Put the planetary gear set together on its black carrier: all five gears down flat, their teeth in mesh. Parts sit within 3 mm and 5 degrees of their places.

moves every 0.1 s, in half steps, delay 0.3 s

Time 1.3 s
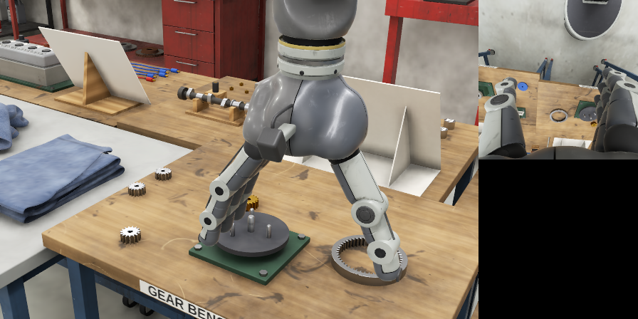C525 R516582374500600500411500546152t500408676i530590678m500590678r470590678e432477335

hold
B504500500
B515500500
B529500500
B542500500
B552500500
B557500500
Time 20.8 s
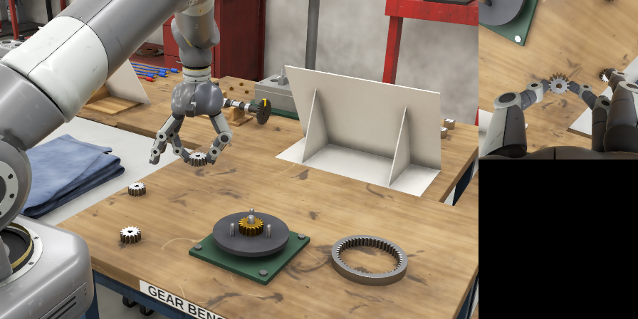C525 R479635540500600501401500514033t500472675i530594676m500528677r470596676e476524452

R564500419500494500500e530472441
R562504423499494502500e529478445
R559506426e527486448
R549510437498498499500
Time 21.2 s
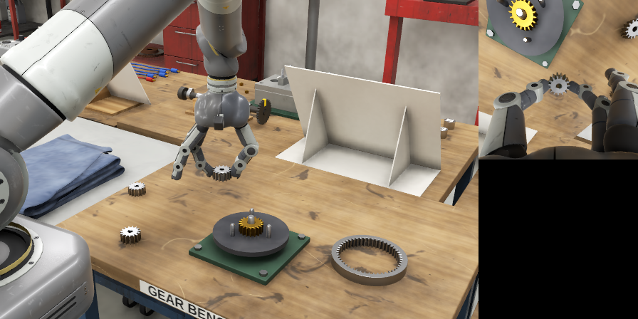C525 R493635522500600501400500509033t500472675i530594676m500528677r470596676e485517438

R537512452
R523512472
R511512487
R504508495
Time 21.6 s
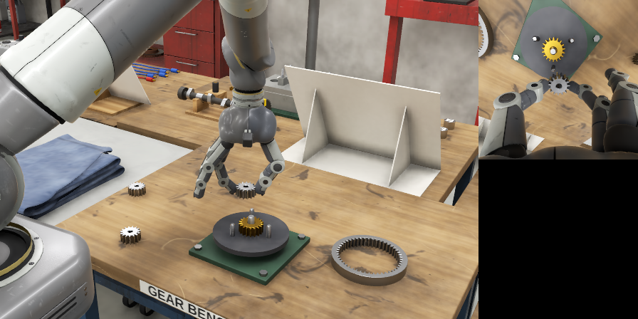C525 R505636507500600501400500506033t500472675i530594676m500528677r470596676e491513426

R501504498
hold
R500500500
hold
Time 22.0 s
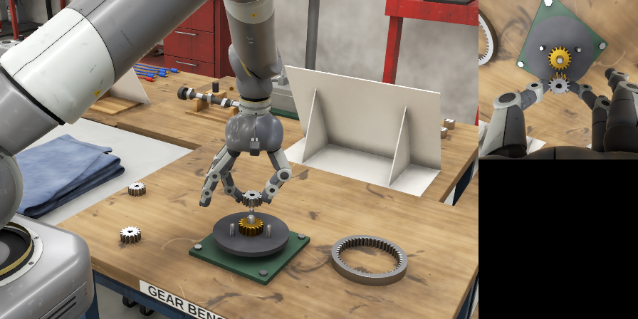C525 R507639504500600500400500506033t500472675i530594676m500528677r470596676e493513424

hold
R500506500
R500512500
R500514500
R500510500
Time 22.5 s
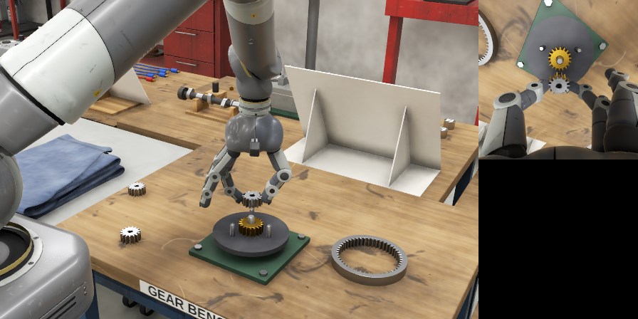C525 R507639504500600500400500506033t500472675i530594676m500528677r470596676e493513425

R500510500
R500512500
R500514500
R501516498
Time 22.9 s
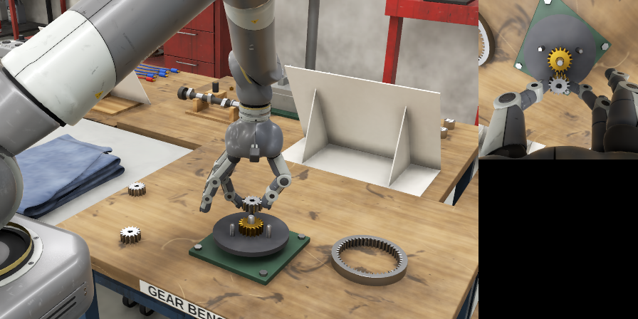C525 R507642504500600500400500506033t500472675i530594676m500528677r470596676e493515426

R501518498
R500520500
R498516499
R499510497
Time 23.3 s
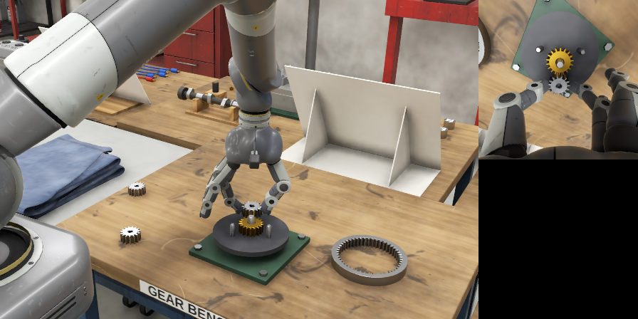C525 R507646504500600500400500506033t500472675i530594676m500528677r470596676e494517427

hold
hold
hold
Rt500513496m500479493
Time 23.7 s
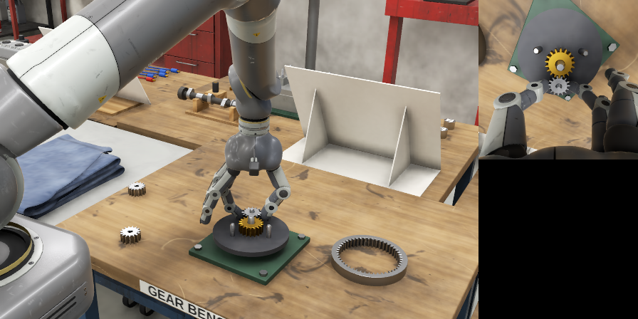C525 R507649504500600500400500506033t500472675i530594676m500528677r470596676e495518428

Rt500499500m500499500
Rt500498500m500501500
R500496500t500498500m500502500
R500486500t500497500m500503500
R498472499t500492500i500509496m500507500r500508496
R492456504t500491500i500517491m500508500r500517490
R483444513500502500500i500517491m500506500r500517490
R457452531499510502500i500516490r500516489
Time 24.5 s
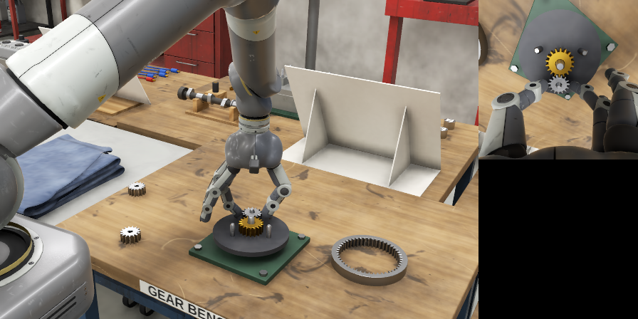C525 R507647504500600500400500506040t500468675i530594676m500532678r470596676e494518427

R431464549499518502500i500515489r500514489
R417480559498522499500i500512491e465498543
R413490562500524500500r500507494
R414498560500526500500i500503497
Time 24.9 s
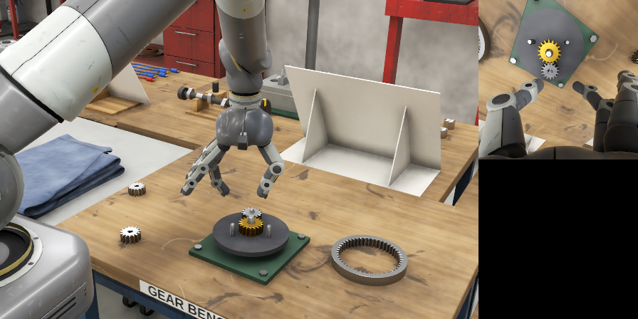C525 R500636509499600500401499511055t500460675i530614666m500538678r470615665e490512427

R416500561500526500500i500502498
R412500559500526500500i500503497r500501499
R412500559500524500500i500504496
R414500560502524501500
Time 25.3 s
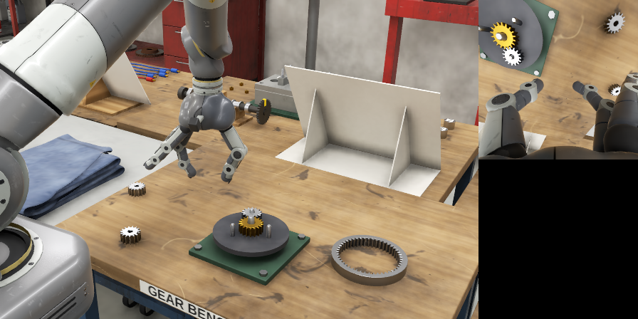C525 R482634523500600500405500530055t500460675i530622660m500539678r470624658e482513437

R414502560502526501500i500504496
R416508561501526498500i500503497
R416516561501524498500e451536552
R423534553500520500500e461546549
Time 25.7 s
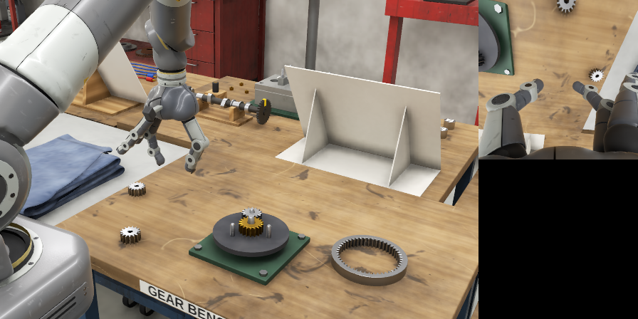C525 R462635536500600500413500549055t500460675i530621660m500539678r470624657e472516449

R435546544502516501500i500503497
R457552531502510501500
R475550516
R492538505i500503497
